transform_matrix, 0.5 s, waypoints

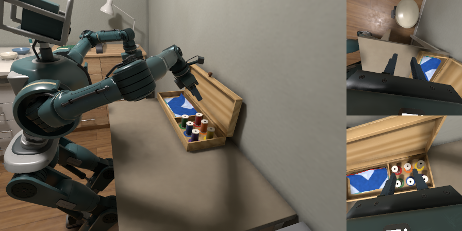R 580 -123 999, 57 0 -82, 1 -100 1, 45. L 385 301 968, 17 0 -98, 98 0 17, 36. Base. Camera 230 -833 1354, 29 81 -51, 95 -30 5
right matrix: 0.823 0.011 0.567 0.580 0.014 -1.000 -0.001 -0.123 0.567 0.009 -0.824 0.999; gripper: 0.045
left matrix: 0.001 0.985 0.174 0.385 1.000 -0.001 -0.001 0.301 -0.001 0.174 -0.985 0.968; gripper: 0.036
base: 0.000 0.000 0.000

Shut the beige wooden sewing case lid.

right matrix: 0.643 0.009 0.766 0.683 0.010 -1.000 0.003 0.021 0.766 0.005 -0.643 1.062
left matrix: 0.001 0.985 0.174 0.386 1.000 -0.001 -0.001 0.301 -0.001 0.174 -0.985 0.968
